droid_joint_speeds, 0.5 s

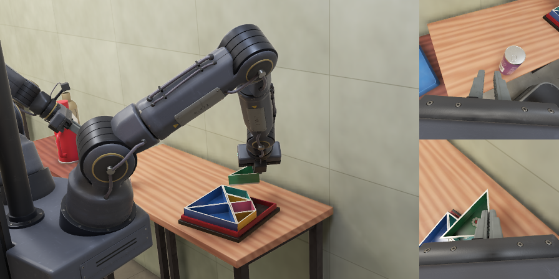R joints 35 47 23 102 29 7 84, 568 -220 774, 53 42 -74, 63 -78 0, 2. L joints 79 29 46 121 26 21 71, 421 319 838, 54 -45 -71, -64 -77 0, 16. Torso joints 453. Camera -597 -1005 1375, 73 59 -34, 61 -79 -7

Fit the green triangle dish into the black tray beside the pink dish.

[0.04, 0.05, -0.11, -0.36, -0.32, 0.83, -0.29, 1.00, 0.00, 0.00, 0.00, 0.00, 0.00, 0.00, 0.00, 0.85, 0.000]
